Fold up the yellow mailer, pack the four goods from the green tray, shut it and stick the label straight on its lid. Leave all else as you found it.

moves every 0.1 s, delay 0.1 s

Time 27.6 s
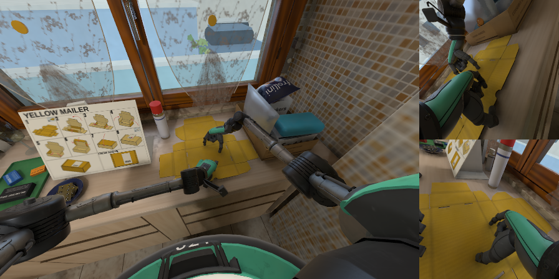C547 R503641369481594472415499553053t517499624i516591625m507544572r490540564l479539558e564584296 L502645327505599512458513410029t514484607i516423608m506456574r490460567l479461560e411582268 E489547

L499500503t501499500
hold
Lt503500500
L500501501500496500500
L498501501502490499500e504507496
L497500500504485499500
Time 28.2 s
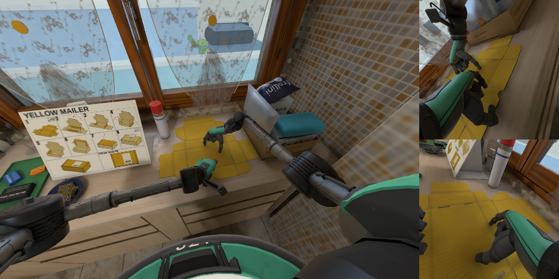C547 R503641369481594472415499553053t517499624i516590625m507544572r490540564l479539558e565584296 L502645327505599512461513409028t516483607i516423608m506456574r490460567l479461560e412583267 E489547

L496499499505483499500
L497499499505482499500
L496500499505482499500
L496500498505483499500
L496500498505483500500e513510495
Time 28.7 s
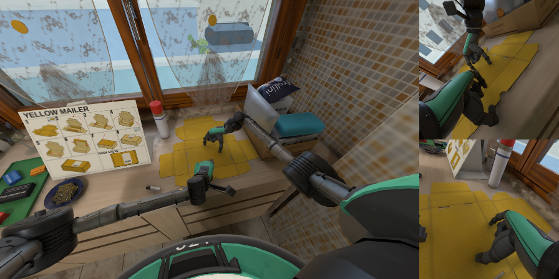C547 R503641369481594472415499553053t517499624i516591625m507544572r490540564l479539558e565584296 L499644326502598522490522403028t516483606i516423608m506456574r490460567l479461560e416590262 E489547

L497503500504486500500
L499508503
L499513504
L500513503
L499510502
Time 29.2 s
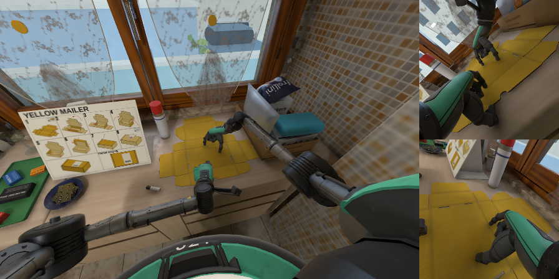C547 R503641369481594472415499553053t517499624i516591625m507544572r490540564l479539558e565584296 L498646326499596526504527404027t516482606i516423608m506456574r490460567l479461560e420592261 E489547

hold
L498509503t501502501
Lt501503501
hold
hold
L498509505t502504501
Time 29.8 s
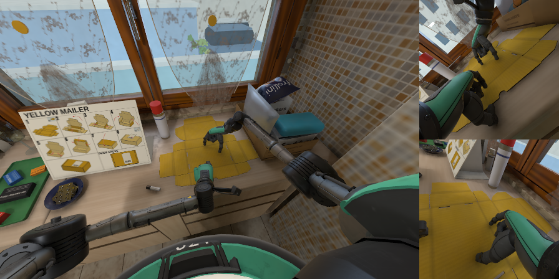C547 R503641369481594472415499553053t517500624i516591625m507544572r490540564l479539558e565584296 L499646326499597525504525403027t515482606i516423608m506456574r490460567l479461560e420592261 E489547

L498509506
L498509508
L497510508t502503501
hold
L497510506t503501501
